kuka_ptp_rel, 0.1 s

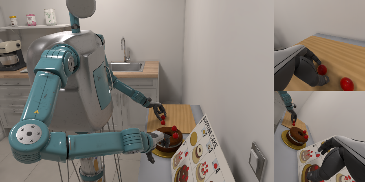R joints -2 64 -20 110 -80 34 126, 383 -262 187, 20 27 -94, 55 77 34, 68, tips 15 5 124, 21 89 125, 4 89 125. L joints -7 38 -28 94 -21 -42 124, 411 329 25, 47 -34 -82, -58 -81 0, 26, tips 15 -19 125, 15 -76 126, 7 -44 74. Torso joints 523. Base. Camera 381 -948 716, -10 93 -37, 100 9 -4

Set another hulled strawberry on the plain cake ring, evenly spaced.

R: GRIP(68.7)
L: GRIP(23.7)
L: SET_thumb({thumb_x -0.1, thumb_y -3.6, thumb_z 0.0})
L: SET_index({index_x 0.0, index_y 3.5, index_z 0.0})
